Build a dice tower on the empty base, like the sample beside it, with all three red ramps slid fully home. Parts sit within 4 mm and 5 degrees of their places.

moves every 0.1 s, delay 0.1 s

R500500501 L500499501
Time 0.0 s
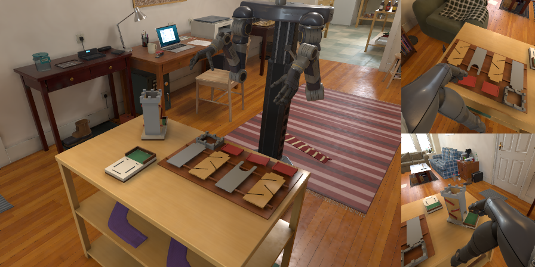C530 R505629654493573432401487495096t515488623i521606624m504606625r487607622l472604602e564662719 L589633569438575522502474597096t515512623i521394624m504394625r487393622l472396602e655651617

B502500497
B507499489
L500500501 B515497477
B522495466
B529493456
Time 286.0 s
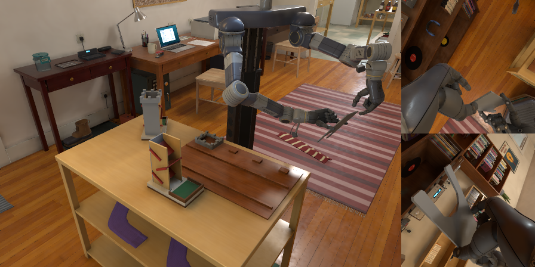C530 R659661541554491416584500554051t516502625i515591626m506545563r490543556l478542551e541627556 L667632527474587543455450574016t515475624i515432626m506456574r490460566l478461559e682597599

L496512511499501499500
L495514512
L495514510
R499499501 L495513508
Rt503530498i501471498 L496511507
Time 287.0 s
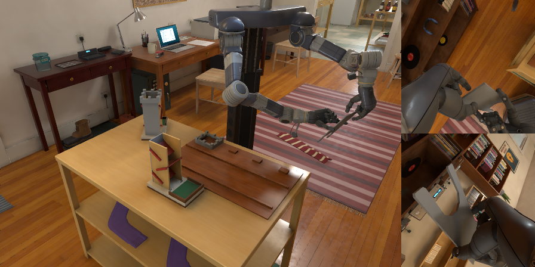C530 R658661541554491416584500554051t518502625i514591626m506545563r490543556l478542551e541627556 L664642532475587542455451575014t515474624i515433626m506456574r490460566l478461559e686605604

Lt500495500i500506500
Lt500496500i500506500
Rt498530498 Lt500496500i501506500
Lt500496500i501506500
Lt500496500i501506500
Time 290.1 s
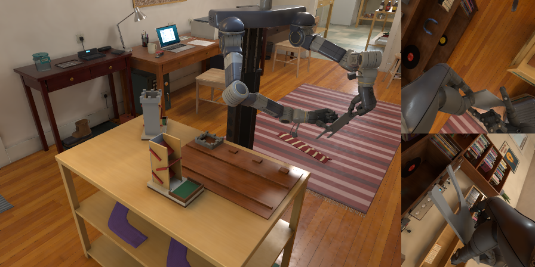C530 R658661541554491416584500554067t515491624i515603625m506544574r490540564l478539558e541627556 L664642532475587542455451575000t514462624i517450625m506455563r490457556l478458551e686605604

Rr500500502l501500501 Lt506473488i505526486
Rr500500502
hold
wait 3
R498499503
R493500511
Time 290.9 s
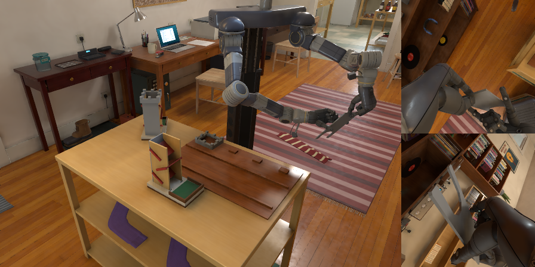C530 R658661541554491416584500554067t515491624i515603625m506544574r490540566l479539559e541627556 L664642532475587542455451575000t514462624i517450625m506455563r490457556l478458551e686605604

R487502520
R485501523
R487501520 Lt507473487
R493500511
R498500504
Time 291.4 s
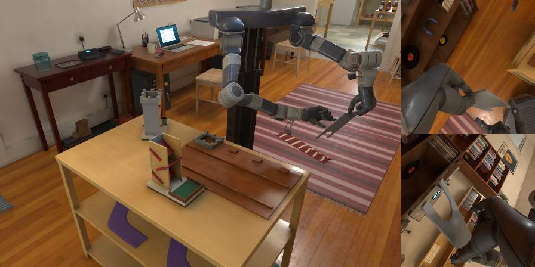C530 R652662551554491416584500554067t515491624i515603625m506544574r490540566l479539559e536631558 L664642532475587542455451575000t514462624i517450625m506455563r490457556l478458551e686605604

hold
hold
L514493507500494500500
L530487513501488501500
L542484516502484501500e517491515
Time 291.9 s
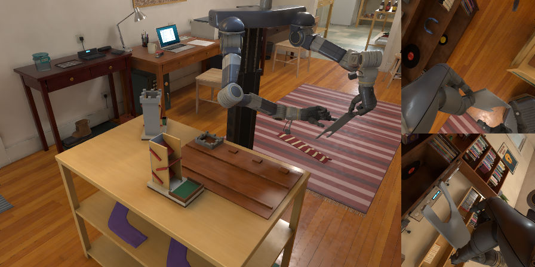C530 R652662551554491416584500554067t515491624i515603625m506544574r490540566l479539559e536631558 L669640534472587541451451572000t515462624i517450625m506455563r490457556l478458551e689604606

R500499501 L546482518502481501500e518488516
L548482519502480501500
L546483521502481501500
L545484523502481500500
L544486524501481500500
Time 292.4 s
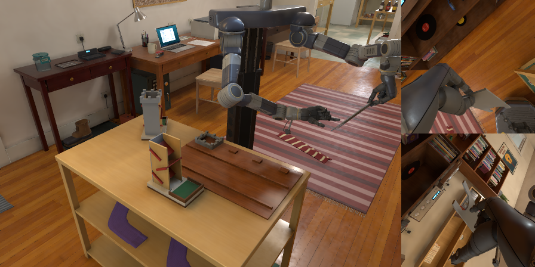C530 R653662551554491416584500554067t515491624i515603625m506544574r490540566l479539559e536631558 L693631543457585531430447549000t515462624i517450625m506455563r490457556l478458551e698599616

L543488526501481500500
L542489528502481501500e513490519
L541490530502481501500
L539492532502481500500
L538493533501481500500
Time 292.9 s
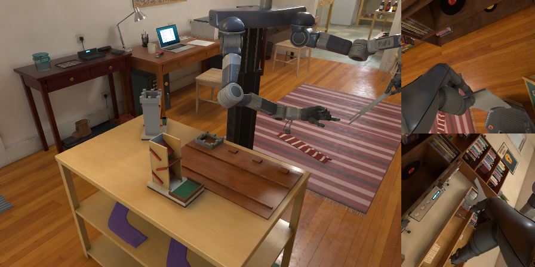C530 R653662551554491416584500554067t515491624i515603625m506544574r490540566l479539559e536631558 L717625558447584516419445519000t515462624i517450625m506455563r490457556l478458551e705596628

L536494534501481500500
L535495537501481501500
L534495539502481501500e508494522
L532496539502481500500
L530497540501481500500t508473488i505526487
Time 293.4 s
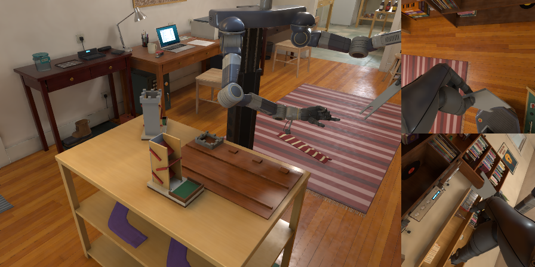C530 R653662551554491416584500554067t515491624i515603625m506544574r490540566l479539559e536631558 L739623579444583496418444484000t515462624i517450625m506455563r490457556l478458551e710595641

L528499542501481500500
L526499544501481500500
L525500545501481500500e504497526
L523501545501481500500e503495528
L521502547501481500500e502497527
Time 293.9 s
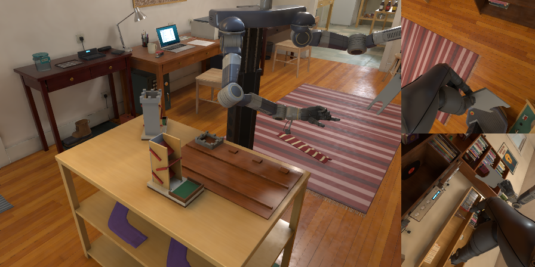C530 R653662551554491416584500554067t515491624i515603625m506544574r490540566l479539559e536631558 L754623602449583477430444455000t515462624i517449625m506455563r490457556l478458551e712595656

L519502548501481500500e500500526
L517504549501481501500e498501526
L515505549501481500500
L513507550501481500500
L511508551501481500500
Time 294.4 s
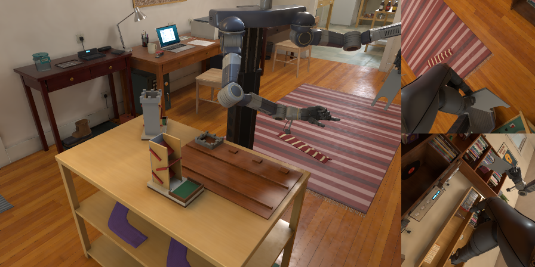C530 R653662551554491416584500554067t515491624i515603625m506544574r490540566l479539559e536631558 L763625625458583463449445434000t515462624i517449625m506455563r490457556l478458551e711596671

L509509551501481500500
L507510552501481500500
L506511552501481500500e492504525
L505512550501482500500e493503522
L504509542501485500500e494502516
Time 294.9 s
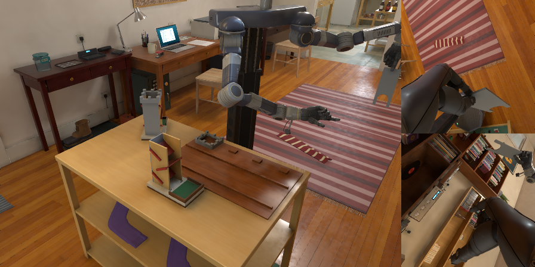C530 R653662551554491416584500554067t515491624i515603625m506544574r490540566l479539559e536631558 L769632653474583451476446420000t515462624i517449625m506455563r490457556l478458551e706600685

L502506531501489500500e496501510
L501502516501494500500e498499504
hold
L498499500
L498499500
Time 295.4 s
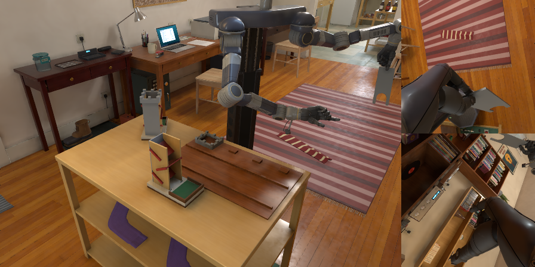C530 R653662551554491416584500554067t515491624i515603625m506544574r490540566l479539559e536631558 L771634664480584449488446416000t515462624i517449625m506455563r490457556l478458551e705600688

hold
hold
R491497492503505498500t500497499i500503499
R483495482506510497500
R477493475508512496500
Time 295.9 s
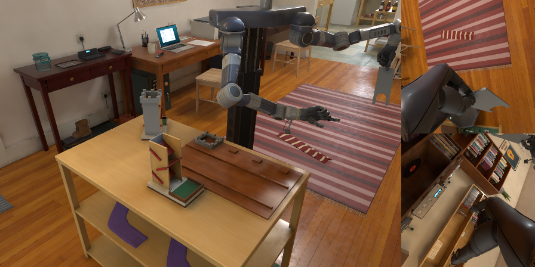C530 R649661547547494412588496547070t515489623i515605624m506544574r490540566l479539559e533632559 L771634664480584449488446416000t515462624i517449625m506455563r490457556l478458551e705600688

R474492472509514495500
R473492471509515494500e485505507
R474492471509516495500e488504507
R474492470509516495500e489505507
R474492471510515495500
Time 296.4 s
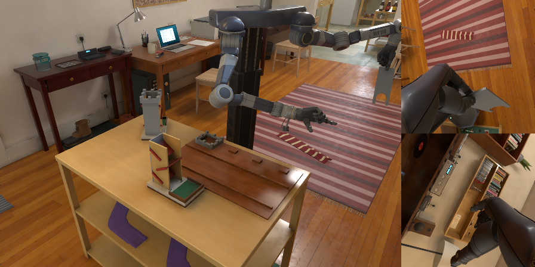C530 R635657530521507402596481519072t515488623i515606624m506544574r490540566l479539559e524634563 L771634664480584449488446416000t515462624i517449625m506455563r490457556l478458551e705600687

R474492472510515495500
R473493473509515494500
R472494474509515494500
R471494476510515495500
R470496479510515495500e494502505
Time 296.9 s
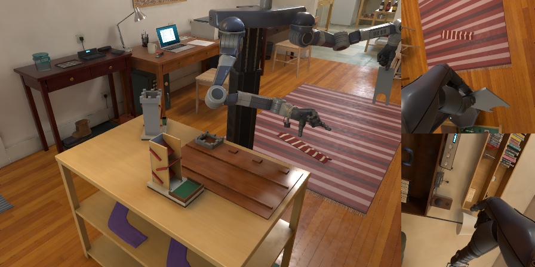C530 R619655515494525403595471487072t515488623i515606624m506544574r490540566l479539559e519637567 L771634664480584449488446416000t515462624i517449625m506455563r490457556l478458551e705600687

R470497481510514494500e495501504
R470498482510514494500
R468499484511514494500
R468499486511514494500
R467500488511514494500
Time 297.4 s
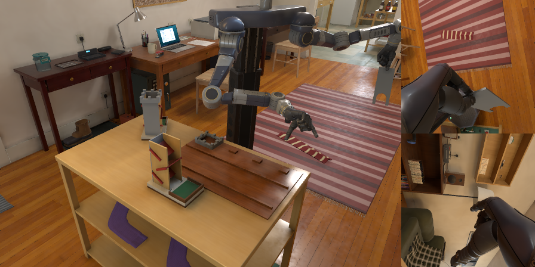C530 R602655506474545415584467457072t515488623i515606624m506544574r490540566l479539559e515639571 L771634664480584449488446416000t515462624i517449625m506455563r490457556l478458551e705600687

R466502490511514494500e494502505
R466502491511514494500e493501504
R466502492511513494500e493501506
R467503494512513493500e493502507
R467503496512512493500e494502506
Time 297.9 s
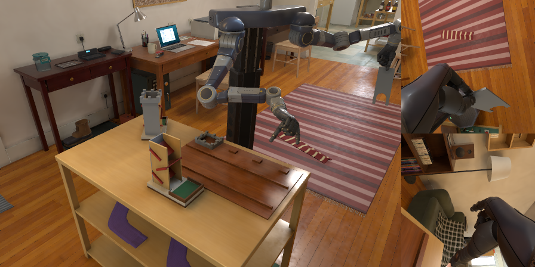C530 R582658501461568438564471428072t515488623i515606624m506544574r490540566l479539559e511640575 L771634664480584449488446416000t515462624i517449625m506455563r490457556l478458551e705600687

R468502498512512493500e493502506
R469501500512512492500e494501507
R470501503512511491500e493501508
R471502505512510491500
R472502506512510491500
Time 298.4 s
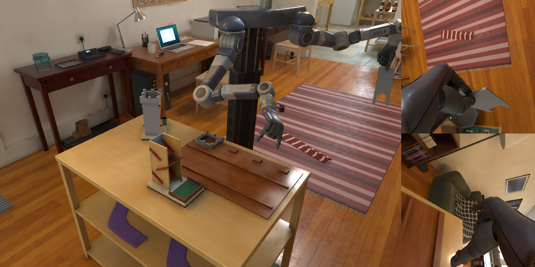C530 R567659503462584461545480413072t515488623i515606624m506544574r490540566l479539559e506641579 L771634664480584449488446416000t515462624i517449625m506455563r490457556l478458551e705600687

R473501508512510490500
R474501510512510489500
R475500512512509489500
R476499514512508488500
R477497515512507487500e491501511
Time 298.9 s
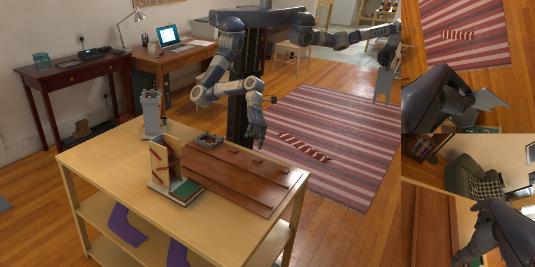C530 R554660509476596488527494404072t515488623i515606624m506544574r490540566l479539559e503643586 L771634664480584449488446416000t515462624i517449625m506455563r490457556l478458551e705600687

R478495516511506487500
R479492518511505486500
R481490519510504485500
R483488521509503484500
R484486523508503484500
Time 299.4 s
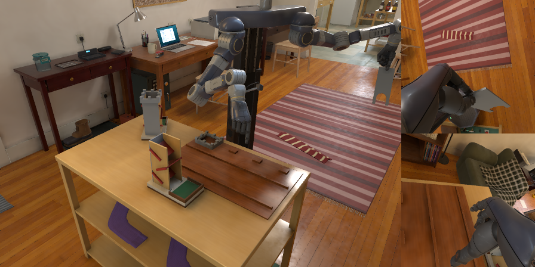C530 R545656520504600508518507402072t515488623i515606624m506544574r490540566l479539559e500645594 L771634664480584449488446416000t515462624i517449625m506455563r490457556l478458551e705600687

R484483525506501483500
R484480528505500482500
R484478531504499482500e499505522
R485476532502498482500e500505522
R485474533500496482500
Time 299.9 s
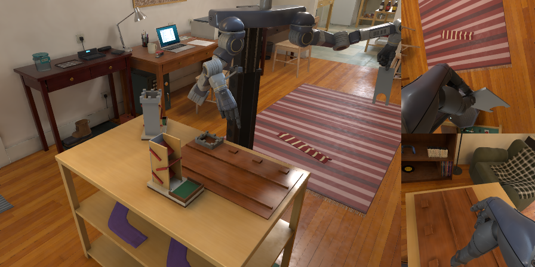C530 R538644536536592516521508403072t515488623i515606624m506544574r490540566l479539559e500649607 L771634664480584449488446416000t515462624i517449625m506455563r490457556l478458551e705600687

R486474532498496482500
R489478527498497486500
R492484520499497490500
R495492511500498494500
hold
